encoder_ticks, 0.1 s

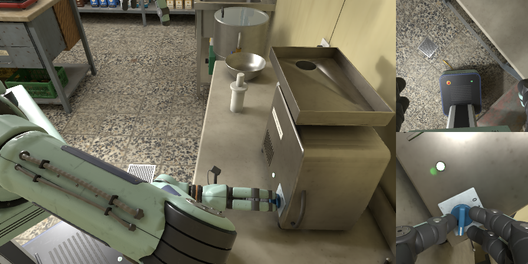R joints 71 71 28 128 32 -137 37, 507 -566 70, 71 -71 -7, -31 -40 86, 15, tips 0 -19 177, 15 19 178, -15 18 178. L joints -39 33 -1 77 -45 99 101, 530 -44 431, 0 0 -100, 0 -100 0, 152, tips 0 92 177, 15 -91 178, -15 -91 178. Torso joints 582. Camera 114 -711 669, 50 53 -68, 73 -68 1
2853,2852,2367,3507,2410,485,2470,15,0,-19,177,15,19,178,-15,18,178,1604,2426,2032,2926,1531,3175,3198,152,0,92,177,15,-91,178,-15,-91,178,582

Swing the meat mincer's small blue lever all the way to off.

2853,2852,2367,3507,2410,485,2470,6,0,-14,177,15,15,178,-15,13,178,1604,2426,2032,2927,1531,3175,3198,152,0,92,177,15,-91,178,-15,-91,178,582
